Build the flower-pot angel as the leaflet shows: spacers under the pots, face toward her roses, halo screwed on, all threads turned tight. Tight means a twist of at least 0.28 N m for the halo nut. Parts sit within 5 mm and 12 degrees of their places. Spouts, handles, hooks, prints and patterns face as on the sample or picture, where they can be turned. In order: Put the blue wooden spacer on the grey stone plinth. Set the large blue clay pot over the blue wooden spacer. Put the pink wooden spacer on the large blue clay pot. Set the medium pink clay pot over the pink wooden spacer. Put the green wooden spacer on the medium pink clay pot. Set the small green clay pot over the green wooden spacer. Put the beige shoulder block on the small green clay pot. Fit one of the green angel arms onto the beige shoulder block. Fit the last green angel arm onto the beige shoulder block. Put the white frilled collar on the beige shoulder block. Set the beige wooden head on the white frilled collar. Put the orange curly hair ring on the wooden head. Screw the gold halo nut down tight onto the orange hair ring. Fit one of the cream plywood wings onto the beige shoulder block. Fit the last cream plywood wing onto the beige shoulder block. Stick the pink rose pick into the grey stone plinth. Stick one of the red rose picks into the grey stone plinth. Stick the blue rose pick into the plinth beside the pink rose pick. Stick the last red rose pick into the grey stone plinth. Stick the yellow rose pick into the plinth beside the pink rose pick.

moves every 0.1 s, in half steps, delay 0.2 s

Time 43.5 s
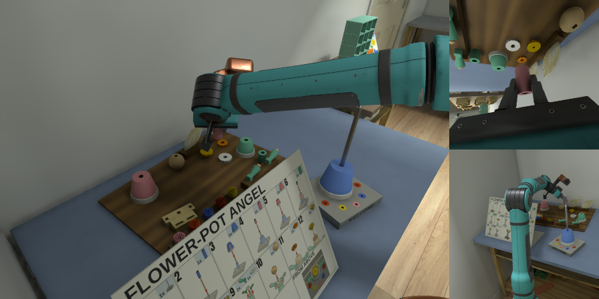C535 R507605430501574567400500501025

R609420465500490500500
R612420466500490500500
R611420465500490500500
R610422464500490500500
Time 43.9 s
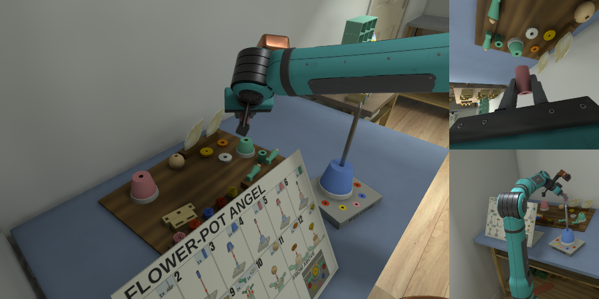C535 R523592425497574567400500495025

R610422464498490499500
R610424465500490500500
R612426463500490500500
R616432462500490500500
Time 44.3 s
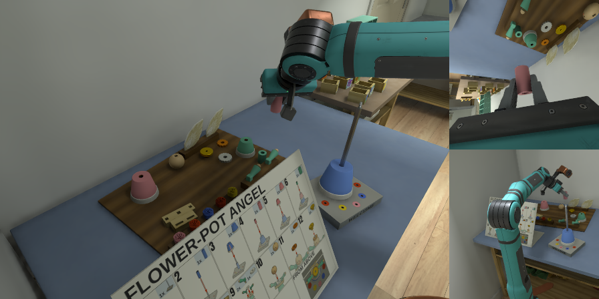C535 R544577418492574566401500488025

R618438460500490500500
R620450461500490500500
R617466461500492500500
R608482465500492500500
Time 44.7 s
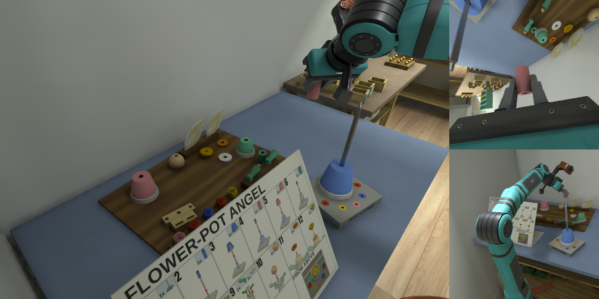C535 R565567412487574566402500482025

R586496471501494498500
R560502479501494498500
R533504488
hold
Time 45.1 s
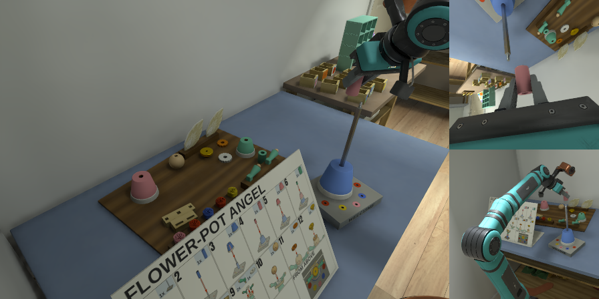C535 R580565407485574566403500478025

hold
R501498498
hold
hold
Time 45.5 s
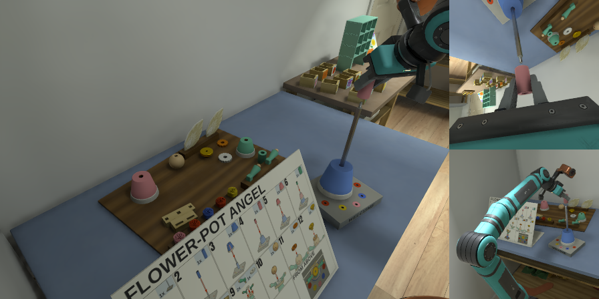C535 R583565406484574565403500477025

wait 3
R502498496
hold
hold
R499510497
R499522497
R499530497
